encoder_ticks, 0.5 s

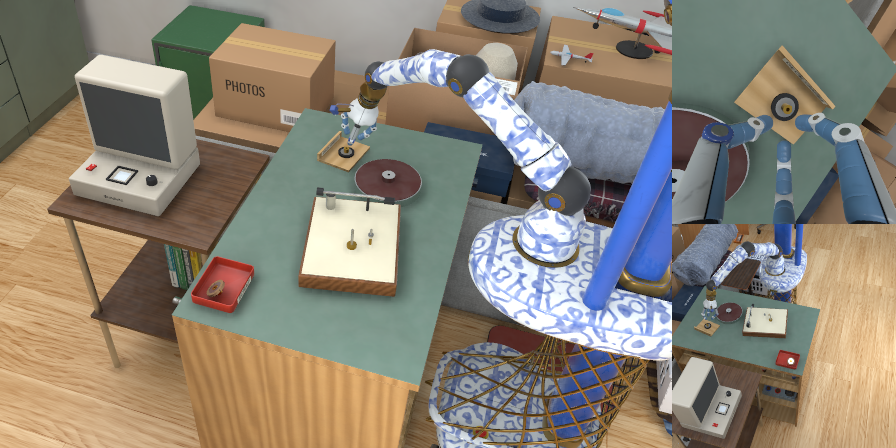R joints 19 52 -15 72 18 40 49, 642 -302 929, 28 -15 -95, 3 -99 16, 31, tips 0 -23 146, 20 12 146, -20 12 147. Torso joints 566. Base. Camera 227 1250 2070, 21 -70 -68, -95 -31 3
2263,2637,1878,2862,2247,2506,2608,31,0,-23,146,20,12,146,-20,12,147,566,0,0,2048

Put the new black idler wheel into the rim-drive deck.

2304,2854,1866,2465,2229,2819,2672,31,0,-23,146,20,12,146,-20,12,147,566,0,0,2048
